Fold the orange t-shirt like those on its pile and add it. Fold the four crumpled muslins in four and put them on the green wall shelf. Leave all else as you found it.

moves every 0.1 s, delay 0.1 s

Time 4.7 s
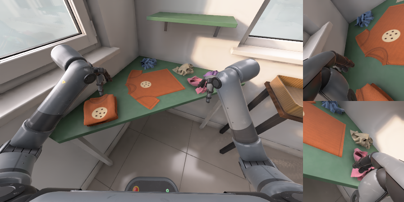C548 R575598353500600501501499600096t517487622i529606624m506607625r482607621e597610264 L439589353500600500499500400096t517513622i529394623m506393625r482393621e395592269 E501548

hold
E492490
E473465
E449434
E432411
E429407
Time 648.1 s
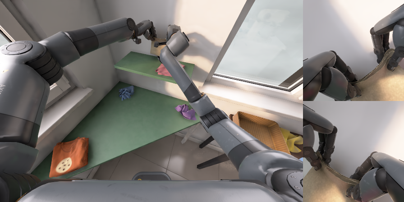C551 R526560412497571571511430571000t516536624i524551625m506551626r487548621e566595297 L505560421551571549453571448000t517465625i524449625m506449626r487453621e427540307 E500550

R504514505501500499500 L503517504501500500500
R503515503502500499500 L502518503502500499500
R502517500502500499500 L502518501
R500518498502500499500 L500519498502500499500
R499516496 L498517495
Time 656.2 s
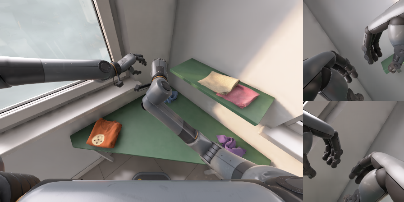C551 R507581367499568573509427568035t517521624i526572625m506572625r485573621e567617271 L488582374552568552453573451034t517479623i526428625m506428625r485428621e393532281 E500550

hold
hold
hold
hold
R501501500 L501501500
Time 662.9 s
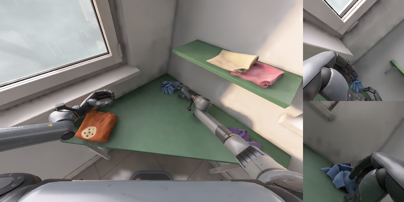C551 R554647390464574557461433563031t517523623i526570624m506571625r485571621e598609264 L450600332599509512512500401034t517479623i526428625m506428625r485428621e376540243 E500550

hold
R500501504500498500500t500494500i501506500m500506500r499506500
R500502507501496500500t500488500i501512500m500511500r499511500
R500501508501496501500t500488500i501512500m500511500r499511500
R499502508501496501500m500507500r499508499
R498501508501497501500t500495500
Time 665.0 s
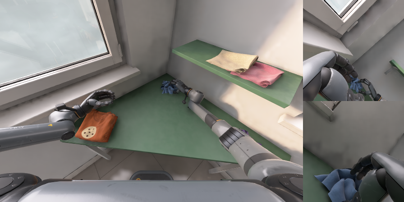C551 R544646404458573555456431557057t515510623i527583624m506583625r484584621e586605282 L450600332599509512512500401034t517479623i526428625m506428625r485428621e376540243 E500550

R494504501
R494504500
R494503500t503496500
R495503499
R495502499
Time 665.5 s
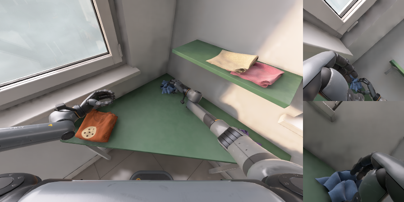C551 R542646404459573555456431557058t516509623i527583624m506583625r484584621e585605281 L450600332599509512512500401034t517479623i526428625m506428625r485428621e376540243 E500550

R495501499t502496501
hold
hold
hold
Rt500501500i500498500m500499500r500495500
R499503499t500507499i500495500m500497499r501493500
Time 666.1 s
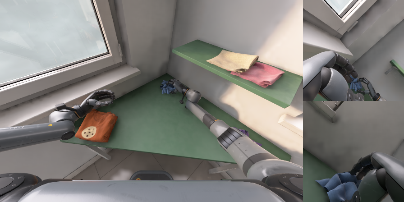C551 R540646403458572555456431557058t518509624i527583624m506583625r484584621e585605281 L450600332599509512512500401034t517479623i526428625m506428625r485428621e376540243 E500550

R498503498500499499500t500517498i499490499m500495499
R498502499500497496500t501528495i499484498m500491498r500496500
R498501499500496495500t502527494i499483498m500489499r501495500
R498502498500496494500t502521495i499485498m500488499r501492500
R498502498500495493500t501513496i499489498m500489499r501490500
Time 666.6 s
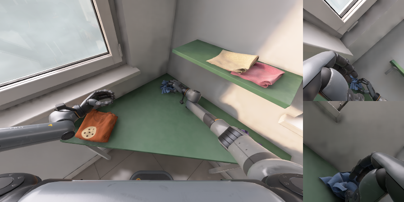C551 R540647402460575553449434555015t519538619i525565623m506572623r485575621e586604282 L450600332599509512512500401034t517479623i526428625m506428625r485428621e376540243 E500550

R499501498500495493500t500504500m500492500r501490500
R499502498500494492500t499496502i500499500r501491500
R499502498500494491500t499492503i500500501m500498501r501493500
R498503497501493491500t499492503i500501502m500499501r500495500
R498503497501493490500t499493503i500502502r500497500
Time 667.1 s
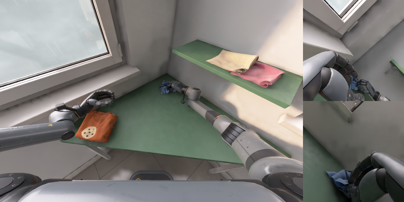C551 R539649401467580550434443549005t518539620i525558622m506563623r486561621e588599285 L450600332599509512512500401034t517479623i526428625m506428625r485428621e376540243 E500550

R499503497501493490500t499494502r500497500
R499501498502494492500
R500502498502495493500m500499500r500498500
R499501498501495494500t500498501
R499501498501496495500t500498501i500501501m500500501
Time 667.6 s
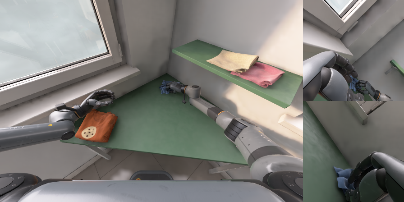C551 R539650400475583549421453539012t517532622i525560624m506562624r487557621e590595288 L450600332599509512512500401034t517479623i526428625m506428625r485428621e376540243 E500550

R499502498501497496500t500498501
R500501499501497497500r500499500
R500501499501497498500m500499500
Ri500499500r500499500
Rr500499500
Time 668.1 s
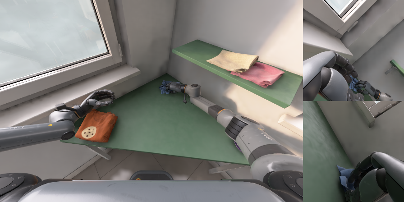C551 R539650400477584550416457534014t517531623i525561625m506562625r487556621e590595289 L450600332599509512512500401034t517479623i526428625m506428625r485428621e377540243 E500550

Rm500499500
Rt500500501
Rt500502500i500499500m500499500
Rt501509498i500494498m500497499r500499500
Rt502519494i499489496m500493498r500498500
R500500500t502519493i499489496
Rm500495498
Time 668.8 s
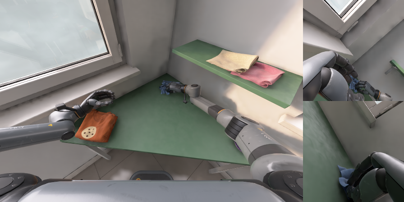C551 R539651399477584549416457534000t517543620i524554623m506555623r487554621e590595289 L450600332599509512512500401034t517479623i526428625m506428625r485428621e376540243 E500550

Rt502510496i499492497m500497499r500499500
R501499499r500499500
Rt502510496i499491497m500496499r500498500
Rt503511496
Rt503512495i499490496m500495498
Rt503513495m500494498r500499500
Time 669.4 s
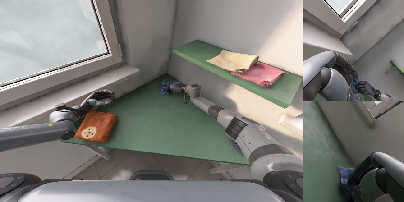C551 R539650399477584549416457534000t516545620i524553623m506555624r487551621e590595288 L450600332599509512512500401034t517479623i526428625m506428625r485428621e376540243 E500550

Ri499490496r500499500
Rt503514494
Ri499488495m500493497r500499500
Rt503515493r500499500
R500499500t504516493i499488495
Rm500492497r500499500
Rt504517492i499487494
hold
Rt504518491i499487494m500492496r500499500
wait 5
R499494498499500501500m500492496
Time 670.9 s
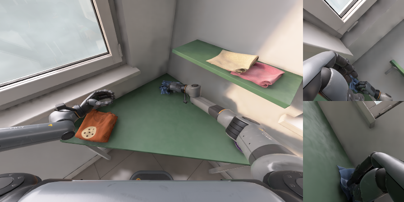C551 R539650399477584549416457534000t515546620i524552623m506554624r487549621e590594288 L450600332599509512512500401034t517479623i526428625m506428625r485428621e376540243 E500550

R498488496498500502500
R497481495498501504500
R496475492498501506500
R495470488497501507500
R493468486497502507500
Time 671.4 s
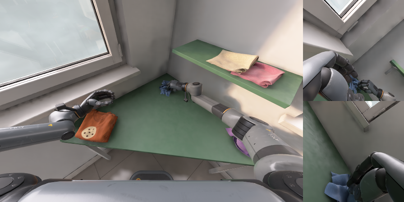C551 R537641396472584547420452536000t515546620i524551623m506554624r487549621e598590286 L450600332599509512512500401034t517479623i526428625m506428625r485428621e376540243 E500550

R490470484497502507500
R487470482498502507500
R485472480498502507500
R483473480498502506500
R482474479498502506500
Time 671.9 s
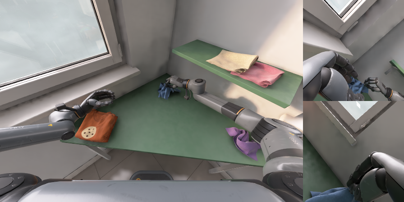C551 R531625386463582544428445542000t515545620i524551623m506554624r487549621e608585280 L450600332599509512512500401034t517479623i526428625m506428625r485428621e376540243 E500550

R481474479499502506500
R481473480499502506500
R481472481499502505500
R482472484499501504500
R482472486499500503500
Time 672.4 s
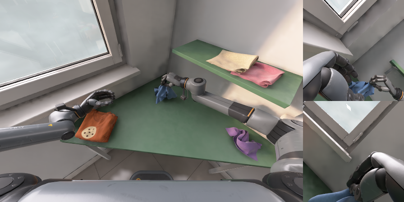C551 R520610376457579544436439546000t515545620i524551623m506555624r487549621e614578278 L450600332599509512512500401034t517479623i526428625m506428625r485428621e376540243 E500550

R482470488499501503500
R481470489499501503500
R480470491500500503500
R499500500500500500500t505517492
hold
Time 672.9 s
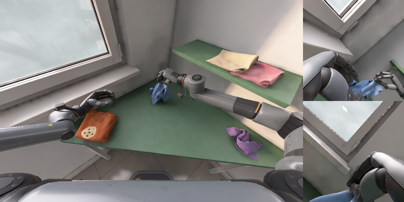C551 R515602372455578544438438548000t515547620i524551623m506556625r487549621e615573279 L450600332599509512512500401034t517479623i526428625m506428625r485428621e376540243 E500550

R500499500500500500500
R500499501
L499501500
R499502498
R498505497
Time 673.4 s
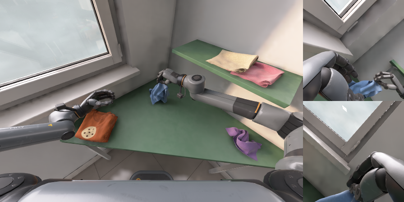C551 R515602371455578544438438548000t515547620i524551623m506556625r487549621e615573279 L450600332599509512512500401034t517479623i526428625m506428625r485428621e376540243 E500550

R498508496
R499506497
R500503498
hold
hold
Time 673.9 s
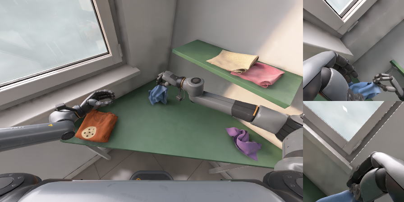C551 R514605370455578544438438548000t515547620i524551623m506556625r487549621e615575278 L450600332599509512512500401034t517479623i526428625m506428625r485428621e376540243 E500550

hold
hold
hold
hold
hold
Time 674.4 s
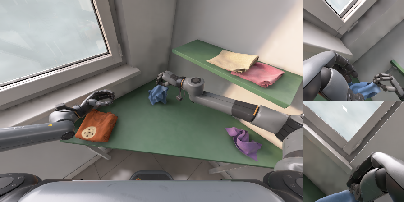C551 R514605370455578544438438548000t515547620i524551623m506556625r487549621e615575278 L450600332599509512512500401034t517479623i526428625m506428625r485428621e376540243 E500550

hold
R500499500e498505500
Re497509499
R500501500
Re496513497
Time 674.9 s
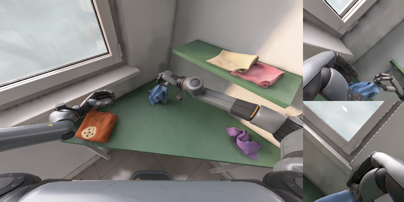C551 R514605370456578544438438548000t515547620i524551623m506556625r487549621e614577277 L450600332599509512512500401034t517479623i526428625m506428625r485428621e376540243 E500550

Re494520494
R501500500500500500500e493523493
R500499500e491525492
Re488529491
R500499500e484532490
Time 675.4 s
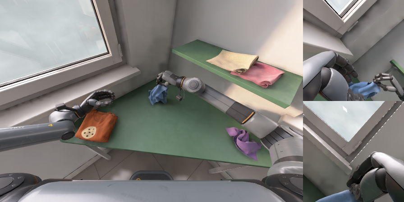C551 R514605370456578544438438548000t515546620i524551623m506556625r487549621e610590273 L450600332599509512512500401034t517479623i526428625m506428625r485428621e376540243 E500550

R501499500e485527491
hold
hold
hold
hold
hold
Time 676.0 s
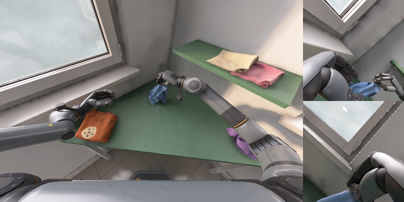C551 R514605370456578543438438548000t515546620i524551623m506556625r487549621e606597271 L450600332599509512512500401034t517479623i526428625m506428625r485428621e376540243 E500550

B496500494
B489500481
R501499499501500500500 L501499499 B480501464
B472501449
R503498497 L503498497 B466502439
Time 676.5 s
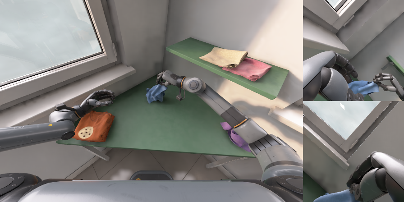C551 R515605370456578544438438548000t515547620i524551623m506556625r487549621e606597271 L450600332599509512512500401034t517479623i526428625m506428625r485428621e377540242 E500550

B461503431
L500500500 B458503425
R500500499 B457503425
L500499499 B458503429
B461503433
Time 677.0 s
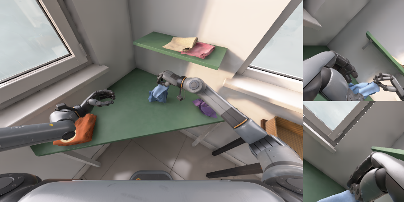C551 R515605370455578544438438548000t514546620i524551623m506556625r487549621e606597271 L450600333599509512512500401034t517479623i526428625m506428625r485428621e376541243 E500550

B466502442
B473502454
R498501502 L498501501 B480501468
B488501481
R498501501 L498501501
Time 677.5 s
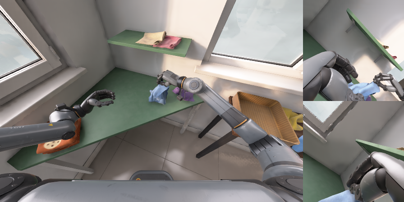C550 R515605370455578544438438548000t514546620i524551623m506556625r487549621e606597272 L450600333599509512512500401034t517479623i526428625m506428625r485428621e376540243 E500550

R498501502
hold
hold
hold
B500500500
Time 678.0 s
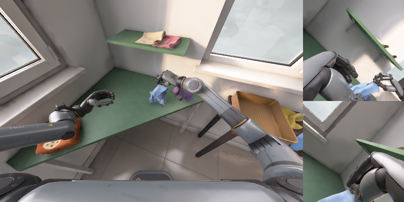C551 R514605370456578544438438548000t514546620i524551623m506556625r487549621e606597271 L450600332599509512512500401034t517479623i526428625m506428625r485428621e376540243 E500550

hold
hold
hold
hold
hold
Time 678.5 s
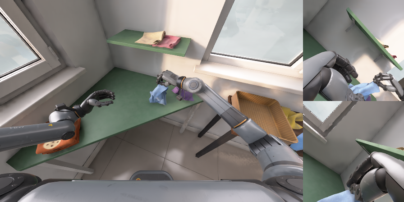C551 R514605370456578544438438548000t514546620i524551623m506556625r487549621e606597271 L450600332599509512512500401034t517479623i526428625m506428625r485428621e376540243 E500550

hold
hold
hold
hold
hold
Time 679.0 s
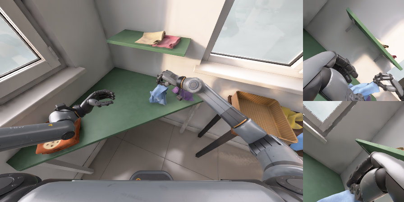C551 R514605370456578544438438548000t514546620i524551623m506556625r487549621e606597271 L450600332599509512512500401034t517479623i526428625m506428625r485428621e376540243 E500550

R498495499
R496490499
R493484499
R491480498499499501500
R488474497
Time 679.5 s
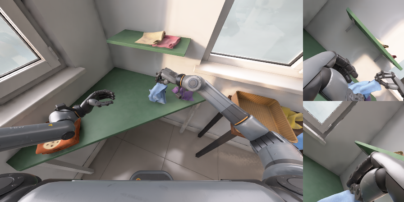C551 R512599369455578543438438548000t514546620i524551623m506556625r487549621e607594274 L450600332599509512512500401034t517479623i526428625m506428625r485428621e376540243 E500550

R486472497499499501500
R484472496
R484472496499500501500
R484472496
R483473495500499501500
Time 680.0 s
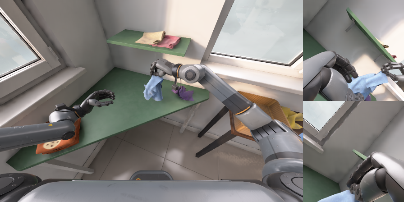C551 R503584368454578542439437548000t514546620i524551623m506556625r487549621e606586282 L450600332599509512512500401034t517479623i526428625m506428625r485428621e376540243 E500550

R482474495500499501500
R481474495500499501500e488496514
R479475495500499501500e476513513
R479475495500499501500e464526511
R479476495e458528510
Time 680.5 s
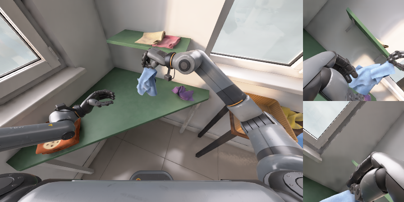C551 R492570365451577541439436548000t514546620i524551623m506556625r487549621e595590289 L450600332599509512512500401034t517479623i526428625m506428625r485428621e376540243 E500550

R479476495500500501500e458521510
R480479494e462515509
R483482495500500501500e468509507
R487486496e475505505
R491491498e483503503
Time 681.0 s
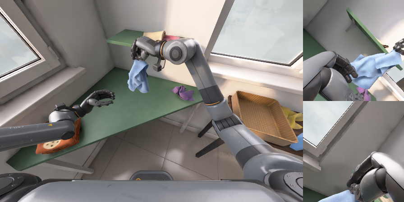C551 R482560362450577540440436548000t514546620i524551623m506556625r487549621e576597293 L450600332599509512512500401034t517479623i526428625m506428625r485428621e377540243 E500550

R495496499
hold
hold
hold
hold
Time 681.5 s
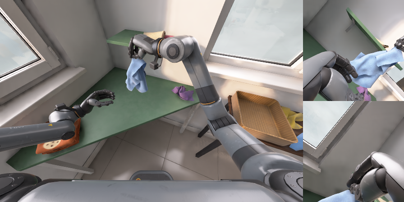C551 R481559362450577540440436548000t514546620i524551623m506556625r487549621e574597294 L450600332599509512512500401034t517479623i526428625m506428625r485428621e376540243 E500550

hold
hold
hold
hold
hold
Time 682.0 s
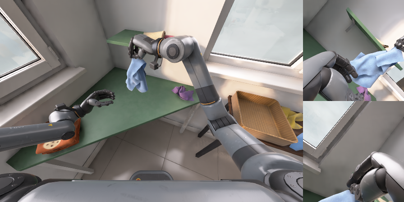C551 R481559362450577540440436548000t514546620i524551623m506556625r487549621e574597294 L450600332599509512512500401034t517479623i526428625m506428625r485428621e376540243 E500550

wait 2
R500499499500498500500e496502499 L498498500500499500500
R500498499500496500500e492504499 L496497501
R499498498500494501500e491504499 L493495501500498500500
R498499498500492500500 L491494501500497500500
R498499498500490500500e493500501 L489492502500496500500
